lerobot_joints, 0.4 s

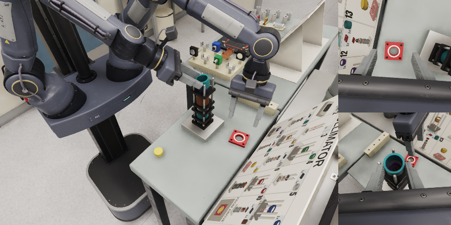R joints -66 40 -33 106 95 12 82, 472 164 216, 52 59 -61, 75 -66 0, 39. L joints -18 54 -44 65 32 68 84, 614 214 114, 7 -25 -97, -96 -28 1, 64. Torso joints 584. Base. Camera 834 -220 630, -56 41 -72, 67 74 -9
{"right_j1.pos": -65.9, "right_j2.pos": 39.8, "right_j3.pos": -32.6, "right_j4.pos": 106.1, "right_j5.pos": 94.7, "right_j6.pos": 11.9, "right_j7.pos": 81.7, "right_grip.pos": 35, "left_j1.pos": -18.3, "left_j2.pos": 54.0, "left_j3.pos": -44.2, "left_j4.pos": 64.8, "left_j5.pos": 32.1, "left_j6.pos": 68.3, "left_j7.pos": 84.2, "left_grip.pos": 58, "t1.pos": 584.3, "forward.pos": 0.0, "left.pos": 0.0, "turn_left.pos": 0.0}

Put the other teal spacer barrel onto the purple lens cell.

{"right_j1.pos": -65.9, "right_j2.pos": 40.6, "right_j3.pos": -32.8, "right_j4.pos": 106.4, "right_j5.pos": 99.2, "right_j6.pos": 12.4, "right_j7.pos": 77.5, "right_grip.pos": 33, "left_j1.pos": -18.3, "left_j2.pos": 54.0, "left_j3.pos": -44.2, "left_j4.pos": 64.8, "left_j5.pos": 32.1, "left_j6.pos": 68.3, "left_j7.pos": 84.2, "left_grip.pos": 58, "t1.pos": 584.3, "forward.pos": -0.1, "left.pos": 0.1, "turn_left.pos": 0.0}
